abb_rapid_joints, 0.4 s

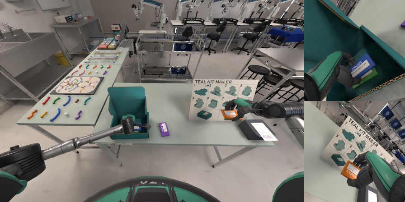R joints -18 45 24 118 47 -64 5, 419 -423 981, 9 -1 -100, 100 -1 9, 50, tips 15 13 124, 21 78 125, 4 78 125, -13 78 122, -28 74 109. L joints 34 38 -72 102 4 -75 68, 436 142 813, 0 21 -98, -100 -3 0, 45, tips 15 -16 124, 21 -76 125, 4 -76 125, -12 -72 122, -28 -88 110. Torso joints 366. Base. Head 0 45. Camera 92 0 1425, 69 0 -73, 0 -100 0
T_ROB_R: MoveAbsJ [-18.2,44.6,24.1,117.6,46.6,-64.0,4.5], vmax, fine, tool0;
T_ROB_R: g_MoveTo 49.8;
T_ROB_R: Set_thumb [15.1,13.5,124.1];
T_ROB_R: Set_index [20.6,78.3,125.3];
T_ROB_R: Set_middle [4.1,78.3,125.2];
T_ROB_R: Set_ring [-12.6,77.9,122.0];
T_ROB_R: Set_little [-27.6,73.9,109.2];
T_ROB_L: MoveAbsJ [34.2,38.4,-71.9,102.1,3.7,-74.6,67.9], vmax, fine, tool0;
T_ROB_L: g_MoveTo 44.8;
T_ROB_L: Set_thumb [15.2,-16.3,124.4];
T_ROB_L: Set_index [20.9,-75.9,125.5];
T_ROB_L: Set_middle [4.1,-76.3,125.3];
T_ROB_L: Set_ring [-12.4,-71.6,121.7];
T_ROB_L: Set_little [-27.6,-88.2,109.5];
Set_torso [366.4];
Set_base [0.0,0.0,0.0];
Set_head [0.0,45.1];

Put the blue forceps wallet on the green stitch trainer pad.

T_ROB_R: MoveAbsJ [-18.2,44.6,24.0,117.5,46.6,-63.9,4.5], vmax, fine, tool0;
T_ROB_R: g_MoveTo 35.0;
T_ROB_R: Set_thumb [16.1,34.4,121.0];
T_ROB_R: Set_index [20.8,67.1,124.3];
T_ROB_R: Set_middle [4.5,71.4,123.3];
T_ROB_R: Set_ring [-12.4,75.1,121.7];
T_ROB_R: Set_little [-27.5,73.8,109.2];
T_ROB_L: MoveAbsJ [34.0,38.3,-72.2,101.6,3.3,-74.1,68.3], vmax, fine, tool0;
T_ROB_L: g_MoveTo 30.3;
T_ROB_L: Set_thumb [15.2,-31.3,121.4];
T_ROB_L: Set_index [20.9,-66.9,123.5];
T_ROB_L: Set_middle [4.1,-72.3,124.3];
T_ROB_L: Set_ring [-12.4,-69.4,121.3];
T_ROB_L: Set_little [-27.8,-89.4,109.5];
